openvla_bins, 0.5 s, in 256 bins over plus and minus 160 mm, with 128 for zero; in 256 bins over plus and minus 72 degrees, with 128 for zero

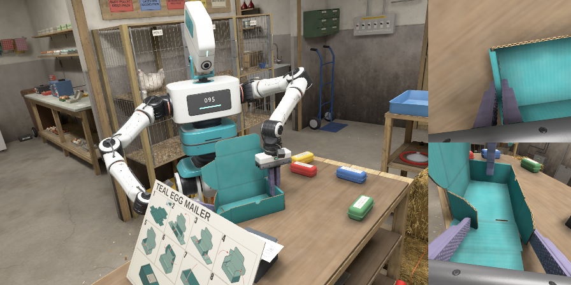R 1 267 1119, 92 24 30, 22 32 -92, 109. L 236 192 1206, 10 93 34, -95 20 -26, 8. Base. Camera 671, -10 -93 -34

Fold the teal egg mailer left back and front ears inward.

125 122 148 127 121 125 122 128 128 128 128 128 128 0 128 128 128
